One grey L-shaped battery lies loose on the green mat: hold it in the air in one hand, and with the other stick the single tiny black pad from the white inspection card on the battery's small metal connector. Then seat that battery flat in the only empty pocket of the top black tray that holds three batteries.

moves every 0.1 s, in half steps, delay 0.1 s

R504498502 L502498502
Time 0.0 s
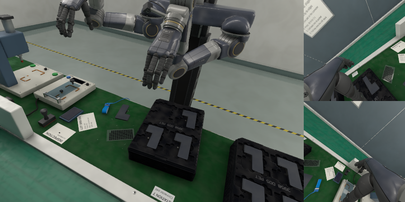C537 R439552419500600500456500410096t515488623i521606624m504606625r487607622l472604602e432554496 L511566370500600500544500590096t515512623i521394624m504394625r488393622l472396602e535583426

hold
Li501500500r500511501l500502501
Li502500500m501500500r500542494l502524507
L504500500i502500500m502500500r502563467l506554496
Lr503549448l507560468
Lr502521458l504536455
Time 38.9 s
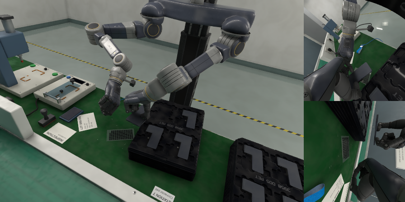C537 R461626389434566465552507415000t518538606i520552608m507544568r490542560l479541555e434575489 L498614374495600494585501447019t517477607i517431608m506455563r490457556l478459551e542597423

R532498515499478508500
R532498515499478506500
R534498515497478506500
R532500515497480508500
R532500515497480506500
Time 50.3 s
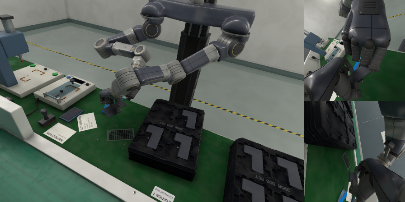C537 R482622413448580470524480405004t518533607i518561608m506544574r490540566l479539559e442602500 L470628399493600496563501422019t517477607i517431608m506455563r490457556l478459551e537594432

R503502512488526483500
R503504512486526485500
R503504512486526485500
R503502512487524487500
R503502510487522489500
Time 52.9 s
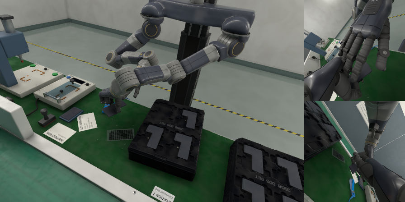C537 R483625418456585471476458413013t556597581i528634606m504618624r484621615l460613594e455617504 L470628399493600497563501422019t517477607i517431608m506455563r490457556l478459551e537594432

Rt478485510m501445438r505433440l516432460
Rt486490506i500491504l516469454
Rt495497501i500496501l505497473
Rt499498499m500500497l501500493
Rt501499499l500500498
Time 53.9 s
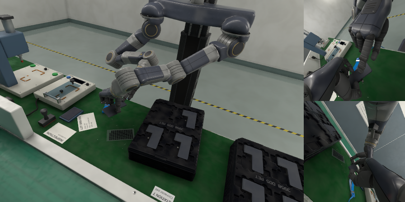C537 R483625418456585471476458413024t530536624i521608623m506541568r490538561l478537556e454617504 L470628399493600496563501422019t517477607i517431608m506455563r490457556l478459551e537594432

Rt488466496l500501503
Rm500501502r500500502
Rr500501503
Rr500501501
R501502494r500501501
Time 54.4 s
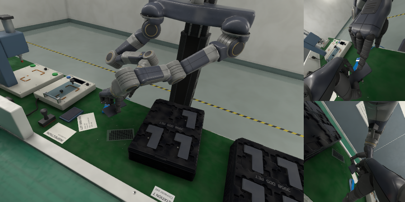C537 R483625418456585471476458413070t515488623i516603625m506544574r490540565l478539559e454617504 L470628399493600496563501422019t517477607i517431608m506455563r490457556l478459551e537594432

R501504486
R502506482
R502508478
R502508480
R500506484
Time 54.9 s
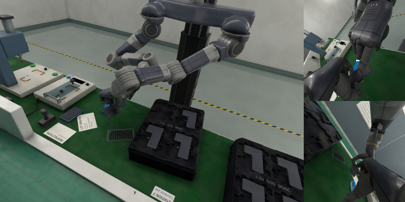C537 R483626413456585471476458413070t515488623i516603625m506544574r490540566l478539559e456618501 L470628399493600496563501422019t517477607i517431608m506455563r490457556l478459551e537594432

R501502492
hold
hold
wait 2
R502502500
R502504500
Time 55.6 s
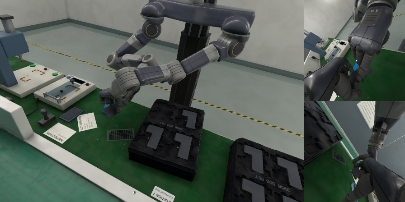C537 R482627412456585470476458413070t515488623i516603625m506544574r490540566l478539559e456619501 L470628399493600496563501422019t517477607i517431608m506455563r490457556l478459551e537594432

R502504500
R502504500
R502504500
hold
hold
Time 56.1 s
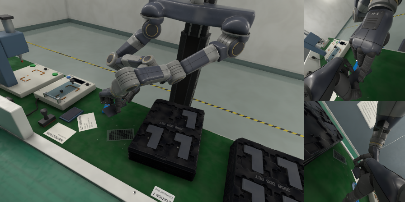C537 R482629411456585470476458413070t515488623i516603625m506544574r490540566l478539559e456619501 L470628399493600496563501422019t517477607i517431608m506455563r490457556l478459551e537594432

hold
hold
hold
hold
R504500500
R504502500
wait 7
R502500500
R502502502
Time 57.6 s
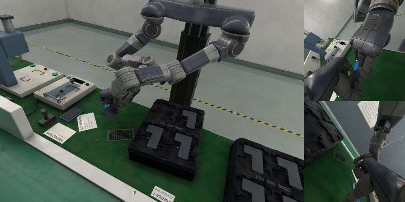C537 R483629411456585471476458413070t515488623i516603625m506544574r490540566l478539559e456619501 L470628399493600496563501422019t517477607i517431608m506455563r490457556l478459551e537594432

hold
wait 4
R502498500
hold
R500498500
hold
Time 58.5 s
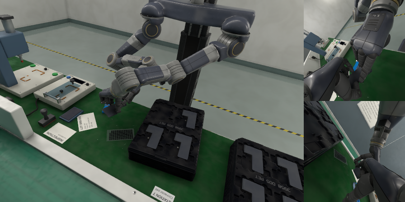C537 R483629411456585471476458413070t515488623i516603625m506544574r490540566l478539559e456619501 L470628399493600496563501422019t517477607i517431608m506455563r490457556l478459551e537594432

R500500500
hold
hold
hold
hold
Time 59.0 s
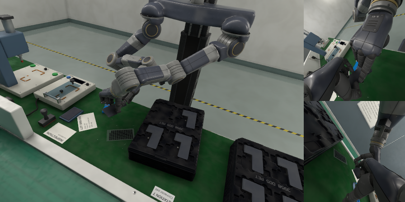C537 R482629411456585471476458413070t515488623i516603625m506544574r490540566l478539559e456619502 L470628399493600496563501422019t517477607i517431608m506455563r490457556l478459551e537594432

hold
hold
R502500502
hold
hold
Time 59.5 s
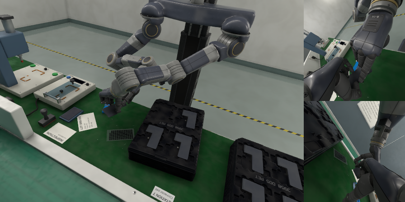C537 R482630411456585470476458413071t515488623i515604624m506544574r490540566l478539559e456618502 L470628399493600496563501422019t517477607i517431608m506455563r490457556l478459551e537594432

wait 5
R504500500
hold
hold
hold
Ri500503499
hold
Ri500503499
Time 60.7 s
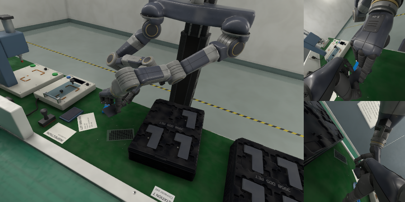C537 R482630411456585470476458413071t515488623i515605624m506544574r490540566l478539559e456619502 L470628399493600496563501422019t517477607i517431608m506455563r490457556l478459551e537594432

Ri500501500
Ri500499500
hold
R502498502
R502496502
Re494494497
hold
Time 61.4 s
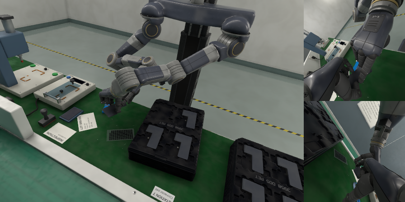C537 R482629411456585471476458413072t515488623i515605623m506544574r490540566l478539559e456618501 L470628399493600496563501422019t517477607i517431608m506455563r490457556l478459551e537594432

hold
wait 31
R502498502
R504496504
R504494504
R504496504
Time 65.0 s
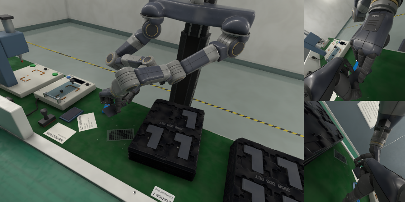C537 R483629411456585470476458413072t515488623i515605623m506544574r490540566l478539559e456618501 L470628399493600496563501422019t517477607i517431608m506455563r490457556l478459551e537594432

hold
hold
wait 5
R506500503
R506502503
R506502503
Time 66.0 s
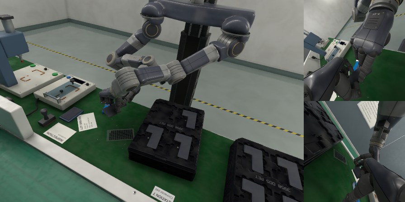C537 R483629412456585471476458413072t515488623i515605623m506544574r490540566l478539559e456618501 L470628399493600496563501422019t517477607i517431608m506455563r490457556l478459551e537594432

R504502502
hold
hold
R502500502
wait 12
R502498500
R502496500
